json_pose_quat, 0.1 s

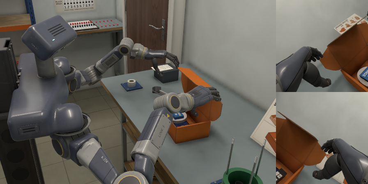R 574 -163 201, 55 29 -78, 76 23 61, 74, tips 15 2 124, 21 91 125, 4 91 125, -13 92 121, -28 93 108. L 580 179 199, 48 -30 -82, -78 28 -56, 74, tips 14 -3 124, 21 -91 125, 4 -92 125, -13 -92 122, -28 -93 108. Base. Camera 73 -936 727, 26 84 -47, 95 -30 0
{"right": {"position": [0.574, -0.163, 0.201], "rotation": [0.147, 0.549, 0.769, 0.294], "gripper": 0.074, "thumb": [0.015, 0.002, 0.124], "index": [0.021, 0.091, 0.125], "middle": [0.004, 0.091, 0.125], "ring": [-0.013, 0.092, 0.121], "little": [-0.028, 0.093, 0.108]}, "left": {"position": [0.580, 0.179, 0.199], "rotation": [0.123, -0.534, 0.792, -0.270], "gripper": 0.074, "thumb": [0.014, -0.003, 0.124], "index": [0.021, -0.091, 0.125], "middle": [0.004, -0.092, 0.125], "ring": [-0.013, -0.092, 0.122], "little": [-0.028, -0.093, 0.108]}, "base": [0.000, 0.000, 0.000]}

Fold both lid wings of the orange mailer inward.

{"right": {"position": [0.615, -0.180, 0.201], "rotation": [0.138, 0.552, 0.768, 0.293], "index": [0.020, 0.091, 0.125], "little": [-0.028, 0.094, 0.108]}, "left": {"position": [0.617, 0.183, 0.201], "rotation": [0.134, -0.556, 0.768, -0.289], "thumb": [0.015, -0.003, 0.124], "index": [0.020, -0.091, 0.125], "middle": [0.004, -0.091, 0.125], "ring": [-0.013, -0.091, 0.122]}}
